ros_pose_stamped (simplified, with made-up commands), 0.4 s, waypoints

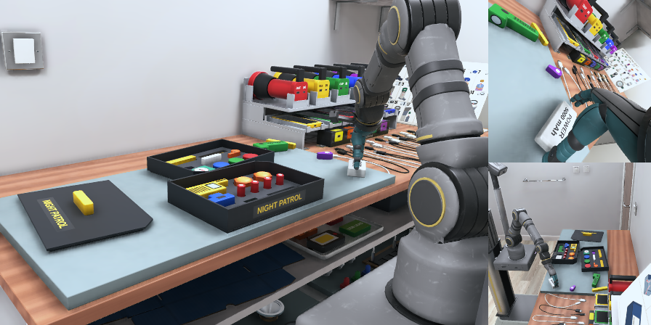R 436 -351 53, 0 0 -100, 54 -84 0, 81, tips 13 -14 101, 18 93 102, 3 93 104. Base. Camera -148 597 360, 69 -66 -29, -68 -73 4
pose: {position: {x: 0.4360, y: -0.3507, z: 0.0532}, orientation: {x: 0.959, y: 0.282, z: 0.001, w: 0.001}}
gripper: {position: 0.0806}
thumb: {thumb_x: 0.0125, thumb_y: -0.0138, thumb_z: 0.1011}
index: {index_x: 0.0180, index_y: 0.0926, index_z: 0.1022}
middle: {middle_x: 0.0033, middle_y: 0.0929, middle_z: 0.1035}
base: {forward: 0.0000, left: 0.0000, turn_left: 0.000}

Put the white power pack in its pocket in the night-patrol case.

pose: {position: {x: 0.4358, y: -0.3506, z: 0.0431}, orientation: {x: 0.959, y: 0.282, z: 0.001, w: 0.001}}
thumb: {thumb_x: 0.0124, thumb_y: -0.0091, thumb_z: 0.1035}
index: {index_x: 0.0180, index_y: 0.0886, index_z: 0.1042}
middle: {middle_x: 0.0033, middle_y: 0.0879, middle_z: 0.1055}
base: {forward: 0.0001, left: -0.0001, turn_left: 0.000}
